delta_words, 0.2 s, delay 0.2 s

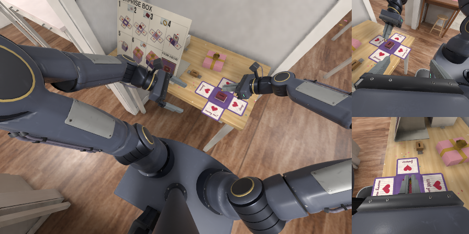R 241 524 399, -64 64 42, 54 -1 84, 6. L 22 440 290, 84 53 -13, -15 0 -99, 110. Base. Camera 592, 0 91 42, 100 0 0

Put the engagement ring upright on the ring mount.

R right 29 near 32 tipnear 1 close 6 L right 0 tipaway 0 B500500500
